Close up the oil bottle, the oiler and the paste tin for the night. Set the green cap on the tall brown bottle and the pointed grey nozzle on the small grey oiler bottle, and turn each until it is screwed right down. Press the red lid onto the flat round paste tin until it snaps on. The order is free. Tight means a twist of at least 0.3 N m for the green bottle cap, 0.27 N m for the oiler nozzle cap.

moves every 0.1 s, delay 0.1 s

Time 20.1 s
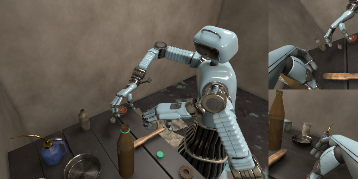C534 R489650415522585453423485438094t516534626i525644628m507645628r488645623l473648606e543607525 L527629367500600499594500465058t516451628i525377627m506375627r489374622l473372606e601642329

R497486446480503491500 L509556504500503500500t500497499i500498500
R497486446480503491500 L509554504500503499500t500497500i500503500m500502500
R497486446480503491500 L508551504500503499500t500490501i500508500m500504500
R497486445480503492500 L506543503500502500500t500499500i500499500m500499500
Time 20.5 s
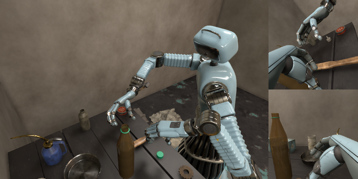C534 R488643390531564430419480446094t516534626i525644628m507645628r488645623l473648606e538619509 L531653369500600500592500460051t516446628i525379627m506377627r489374622l473372606e613661339

R496487446480503492500 L504534502500501500500i500497500m500498500
R496489451482503492500 L502523501t500504499
R497490459485503493500 L501514501
R498493471489503495500 L501506500
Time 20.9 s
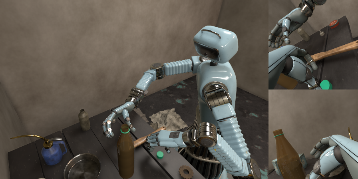C534 R487637367535540415414477454094t516534626i525644628m507645628r488645623l473648606e539630489 L532664370500600500591500460054t516446628i525376627m506375627r489374622l473372606e619668346

R498496481493502497500
R498498491496501499500
L500499501
hold
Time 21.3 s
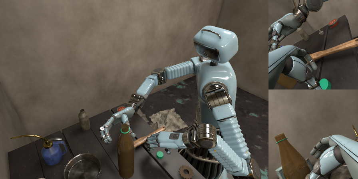C534 R487635362534534412413476457094t516534626i525644628m507645628r488645623l473648606e540632483 L532665369500600500591500460054t516446628i525376627m506375627r489374622l473372606e619669346

hold
hold
hold
L500504500t500498500i500501500m500501500r500504500l500504500
L500509500t500494500i500504500m500502500
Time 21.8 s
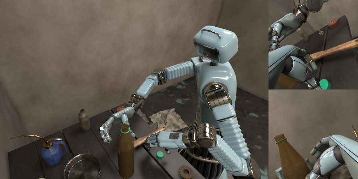C534 R487635362534533412413476457094t516534626i525644628m507645628r488645623l473648606e541632483 L532665370500600500591500459054t516446628i525376627m506375627r489374622l473372606e619669346

L501513500t500498500i500502500m500501500r500504500
L501516500t500493500i500505500m500503500
L501516500t500499500i500502500m500501500
L500513500t500495500i500504500m500503500e504509510
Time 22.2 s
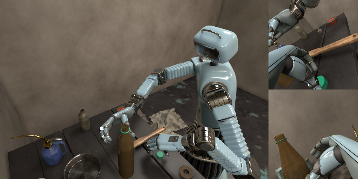C534 R487635362534533412413476457094t516534626i525644628m507645628r488645623l473648606e541632483 L532671370500600500591500460046t516441628i525380627m506377627r489378622l473375606e623672351

L500508501t500503500i500499500e501507507
L500505500t500496499i500506500m500506500r500506500l500506500
Lt500491501i500510500m500512500r500512500l500512500
Lt500491501i500506500m500507500r500507500l500507500
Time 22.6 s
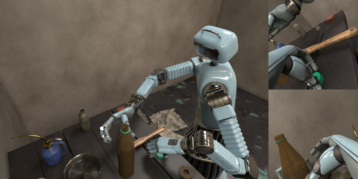C534 R487635362534534412413476457094t516534626i525644628m507645628r488645623l473648606e541633483 L532675369500600500591500460040t516439627i525383627m506382627r489381622l473379606e623674353

L501500501t500494499i500506500m500505500r500507500l500507500
Lt500493497i499507499m500503500r500506500l500506500
Lt500494497i499507499
Lt501492498
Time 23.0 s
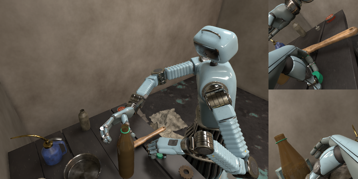C534 R487635362534533412413476457094t516534626i525644628m507645628r488645623l473648606e541633483 L532675369500600500591500460027t516432627i525389628m506389627r489392622l473389606e623674353

Lt501492498i499508499m500504499r500503500l499503500
hold
hold
R502501497 L500496500t501495499i500506499m500503499
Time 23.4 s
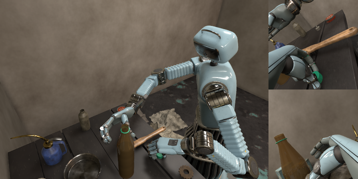C534 R487635362534533412413476457094t516534626i525644628m507645628r488645623l473648606e541633483 L532675370500600500591500460026t516431626i525389628m506389627r489395622l472393606e623674353

R504502493 L500491500
R507503487e505508487 L501482499500498500500t501494499i499507499
R510503482e507508483 L502473497500496500500t501492499i499508498m500504499
R512504479e508509480 L504463495500494500500
